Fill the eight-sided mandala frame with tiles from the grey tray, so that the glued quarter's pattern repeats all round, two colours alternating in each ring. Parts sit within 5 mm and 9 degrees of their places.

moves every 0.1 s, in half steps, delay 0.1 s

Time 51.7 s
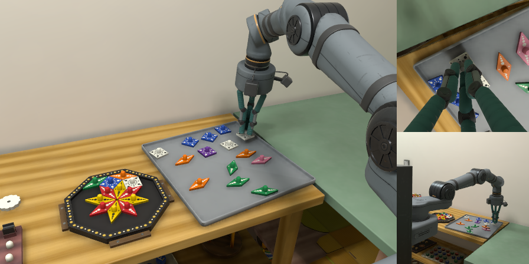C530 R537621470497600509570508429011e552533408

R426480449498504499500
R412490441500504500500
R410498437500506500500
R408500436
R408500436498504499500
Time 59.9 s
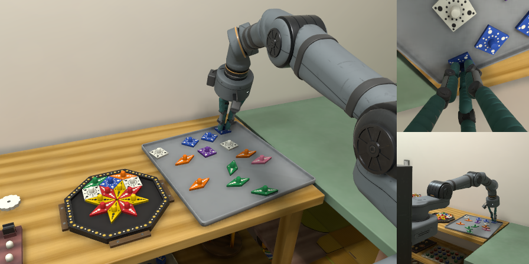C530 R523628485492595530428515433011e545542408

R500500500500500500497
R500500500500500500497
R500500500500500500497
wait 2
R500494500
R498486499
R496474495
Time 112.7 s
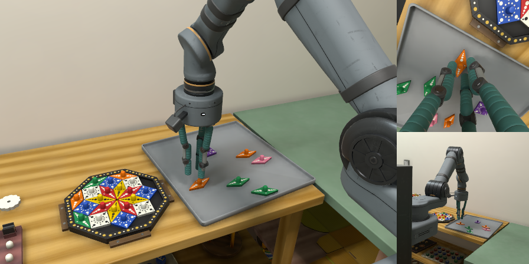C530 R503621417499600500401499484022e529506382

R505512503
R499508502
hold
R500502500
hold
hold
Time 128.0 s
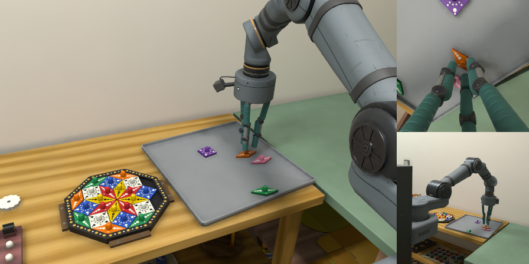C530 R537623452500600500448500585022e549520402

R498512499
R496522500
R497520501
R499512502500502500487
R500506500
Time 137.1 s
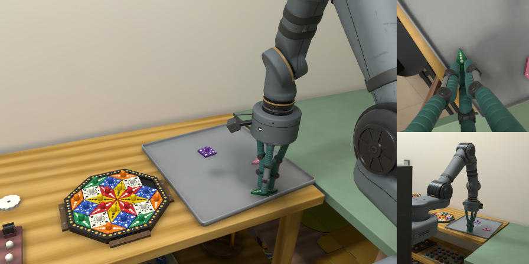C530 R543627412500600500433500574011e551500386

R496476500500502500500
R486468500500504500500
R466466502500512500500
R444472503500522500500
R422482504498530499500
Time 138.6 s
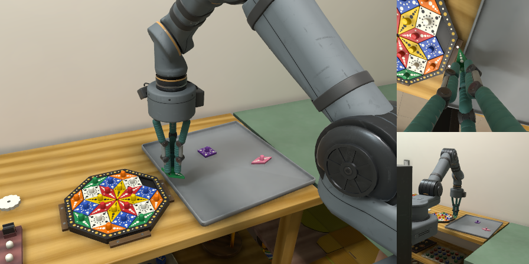C530 R483619416501600499506501600011e514512378

R434516504501526503500
R458516503501516503500
R480516502
R493514503500502500500
R497510501
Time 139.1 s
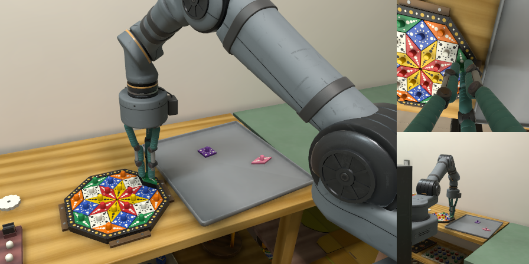C530 R473623416501600499519501598011e507520378

hold
hold
hold
R500504500502500501500
R500508500
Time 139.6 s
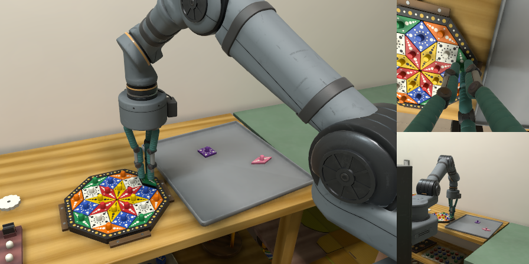C530 R473624416500600500520500598011e507520378

R500512500
R500512500
R500510500
R500506500500500500507
R500504500
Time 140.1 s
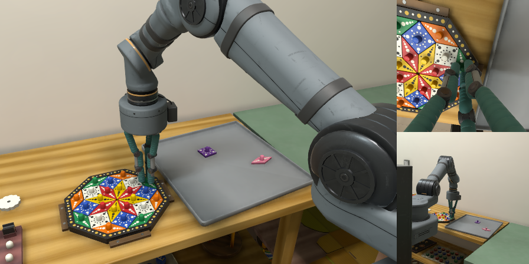C530 R473627416500600500520500598011e506521379

hold
hold
hold
hold
R500492500500500500504
R500482500
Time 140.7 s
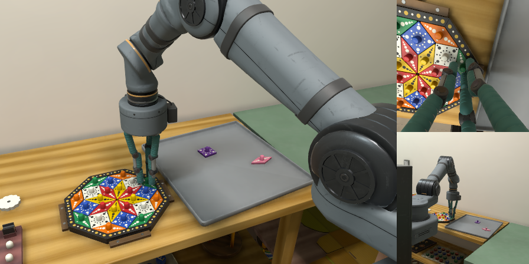C530 R473626416500600500520500598019e506521379

R502470497
R506458494
R511448490
R515444483
R518444478
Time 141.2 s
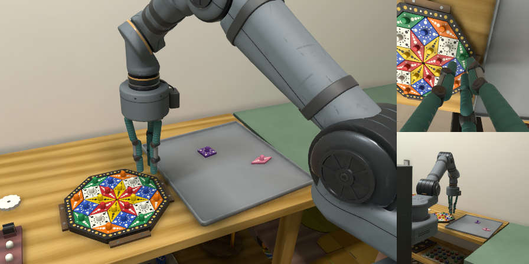C530 R475614414500600500520500598022e510512375

R519448477
R517462480
R513474487
R506488494
hold
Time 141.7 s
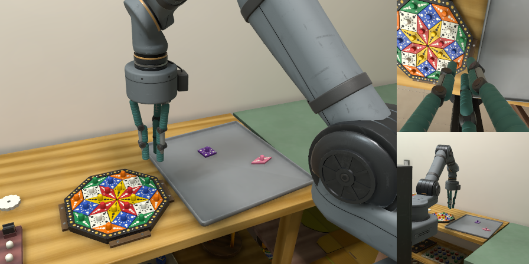C530 R479605410500600500520500598022e514504370

hold
hold
hold
hold
hold
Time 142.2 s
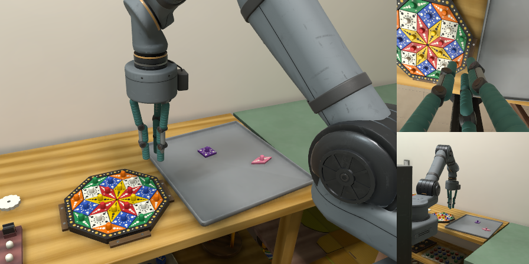C530 R479605410500600500520500598022e514504370

hold
hold
hold
hold
hold
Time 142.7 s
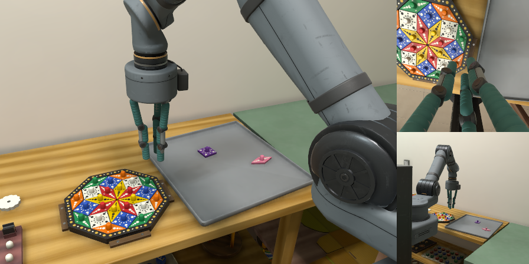C530 R479605410500600500520500598022e514504370

done
